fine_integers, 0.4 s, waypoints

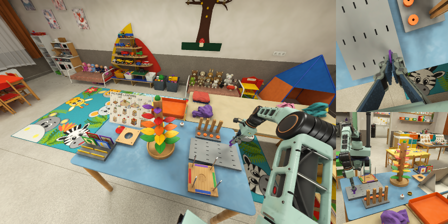R 659 27 108, -6 16 -98, 96 28 -1, 3. Base. Camera -8 180 793, 65 40 -64, 52 -85 0
65945,2682,10811,-17923,-23969,-1455,268,0,0,0

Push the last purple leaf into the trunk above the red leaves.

59825,11228,18095,-19056,-18990,-522,1,1,5,1
